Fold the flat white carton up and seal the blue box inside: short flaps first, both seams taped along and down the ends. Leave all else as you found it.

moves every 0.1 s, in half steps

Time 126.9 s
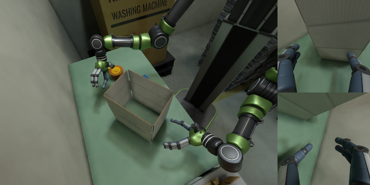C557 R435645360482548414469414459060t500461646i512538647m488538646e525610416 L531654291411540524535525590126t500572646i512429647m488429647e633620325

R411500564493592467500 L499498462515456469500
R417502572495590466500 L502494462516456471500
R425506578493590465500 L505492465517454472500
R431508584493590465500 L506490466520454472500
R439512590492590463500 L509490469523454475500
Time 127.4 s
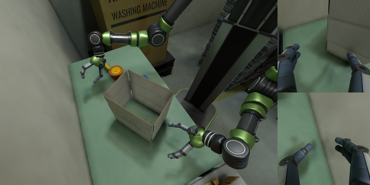C557 R417647376444554437432426497060t500461646i512538647m488538646e522609419 L531654283418557502507508599126t500572646i512429647m488429647e635621327

R448514595491588462500 L512486472524456476500
R460516597488588462500 L513484476524456479500
R470518599488588462500 L514482480526456481500
R480520597486586460500 L516480485527456482500
R486520597488586459500 L519478488531456484500
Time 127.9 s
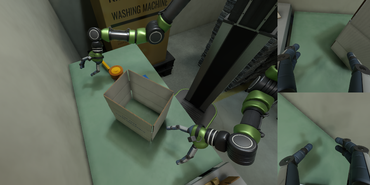C557 R408651397433568472428449548060t500461646i512538647m488538646e520607423 L534651278430570489475490596126t500572646i512429647m488429647e637621329

R494520595487586457500 L519474490533456485500
R504520591484586457500 L517472495534456486500
R514520584482584456500 L517470500534458489500
R521518580482584456500 L518470505536458491500
R529518575481582454500 L517468509537460492500
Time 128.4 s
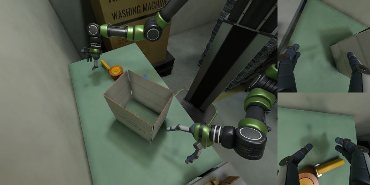C557 R410656416450587500460477589060t500461646i512538647m488538646e517605428 L537645277441580487445472579126t500572646i512429647m488429647e639622332

R534516570479582456500 L515466510538460494500
R539512560478582454500 L514462514541462496500
R540510550477582453500 L514460517542462498500
R543504542474582453500 L512456521544464499500
R543500536474580453500 L510454524544466499500
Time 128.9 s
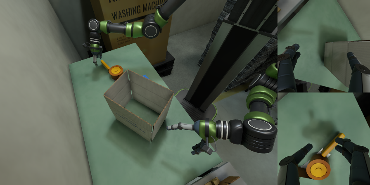C557 R418659428484599504514498599060t500461646i512538647m488538646e515603432 L540637281445584497426454549126t500572646i512429647m488429647e641623334

R543498528472578451500 L508450526544468502500
R541494522471578453500 L507450527545468504500
R537486515470578451500 L507450527544472505500
R534482509470576454500 L505452526540474506500
R527480505472566460500 L505458523534480506500
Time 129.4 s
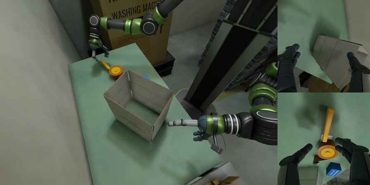C557 R426658431516597482565503576060t500461646i512538647m488538646e514601437 L540627286443581510420442516126t500572646i512429647m488429647e642624336

R524484502478552466500 L504468518527484505500
R516488502485532479500 L503480511517490503500
hold
hold
L503498500
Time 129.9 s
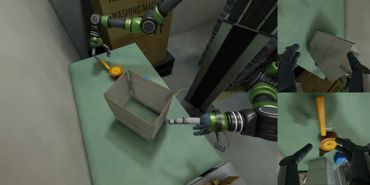C557 R428656431523593470578500562060t500461646i512538647m488538646e514601440 L540624288441579515421439506126t500572646i512429647m488429647e643624336

hold
hold
R507518496t500505500i500495500m500495500
R509542492
R513568487t500505500i500495500m500495500
R513580487500502500500t500505500i500495500m500495500
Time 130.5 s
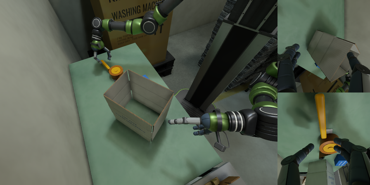C557 R429664430523593470578500562051t500466646i512533647m488533647e514601439 L540624288441579515421439506126t500572646i512429647m488429647e643624336

R513586487t500507498i500495499m500495499
R513582487t500502500i500497500m500497500
R511570489t500507499i500495499m500495500
R509556492t500499500i500500501m500500501
R506534494i500501500
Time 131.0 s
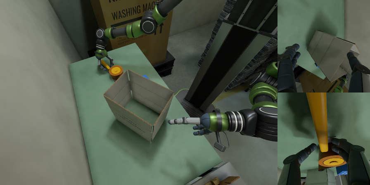C557 R431679428523593470579500562041t500471645i512529647m488529647e513600439 L540624288441579515421439506126t500572646i512429647m488429647e643624336

Rm500502500
Rt500498501
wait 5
R503496500
hold
hold
Rt500506500i500495500m500495500
hold
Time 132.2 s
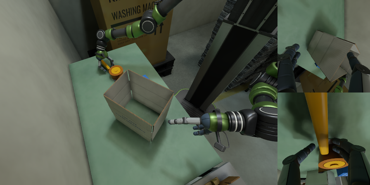C557 R431681427523593470579500562045t500469646i512530647m488530647e513600438 L540624288441579515421439506126t500572646i512429647m488429647e643624336

Rt500506500i500495500m500495500
Rt500506500i500495500m500495500
Rt500506500i500495500m500495500
Rt500506500i500495500m500495500
Rt500506500i500495500m500495500
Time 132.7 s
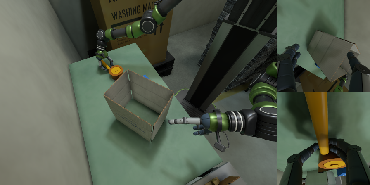C557 R431681427523593470579500562026t500479646i512522647m488522647e513600438 L540624288441579515421439506126t500572646i512429647m488429647e643624336

Rt500506500i500495500m500495500
Rt500506500i500495500m500495500
Rt500502499i500499500m500499500
Rt500512495i500492497m500492497
Rt500522489i500484493m500484493
Rt500528484i500478490m500478490
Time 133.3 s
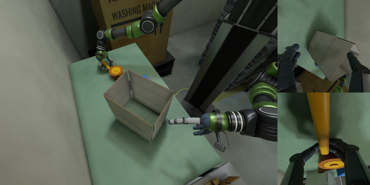C557 R431681427523593470579500562017t500485645i512518646m488518646e512600438 L540624288441579515421439506126t500572646i512429647m488429647e643624336

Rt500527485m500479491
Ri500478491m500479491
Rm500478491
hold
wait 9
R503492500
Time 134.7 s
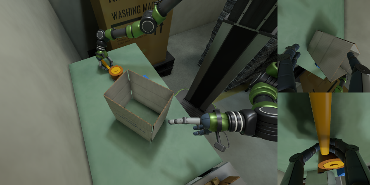C557 R431681427523593470579500561016t500485645i512518646m488518646e512600438 L540624288441579515421439506126t500572646i512429647m488429647e643624336

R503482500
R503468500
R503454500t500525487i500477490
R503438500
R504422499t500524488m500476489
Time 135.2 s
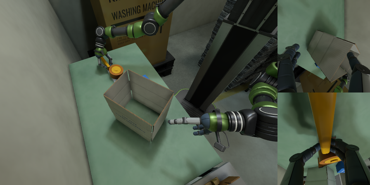C557 R431675427523593471579500562016t500486644i512518646m488519647e515603438 L540624288441579515421439506126t500572646i512429647m488429647e643624336

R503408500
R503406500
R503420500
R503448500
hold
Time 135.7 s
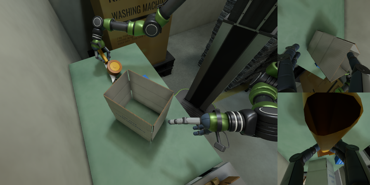C557 R431658427522593471579500561016t500486644i512518646m488519647e518605437 L540624288441579515421439506126t500572646i512429647m488429647e643624336

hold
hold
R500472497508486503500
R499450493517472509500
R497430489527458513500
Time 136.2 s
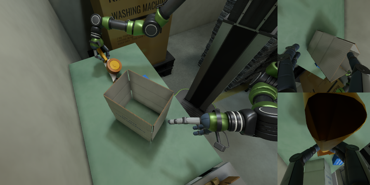C557 R431654427522595479573499569016t500486644i512518646m488519647e517604436 L540624289441579515421439506126t500572646i512429647m488429647e643624336

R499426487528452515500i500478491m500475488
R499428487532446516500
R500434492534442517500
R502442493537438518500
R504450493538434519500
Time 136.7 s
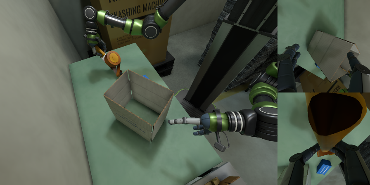C557 R430642426512599507544488589016t500486644i512518646m488519647e515603431 L540624288441579515421439506126t500572646i512429647m488429647e643624337

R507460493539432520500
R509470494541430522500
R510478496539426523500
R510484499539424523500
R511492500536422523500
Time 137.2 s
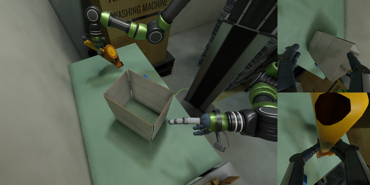C557 R430636425481591536495463593016t500486644i512518646m488519647e521608425 L540624288441579515421439506126t500572646i512429647m488429647e643624337

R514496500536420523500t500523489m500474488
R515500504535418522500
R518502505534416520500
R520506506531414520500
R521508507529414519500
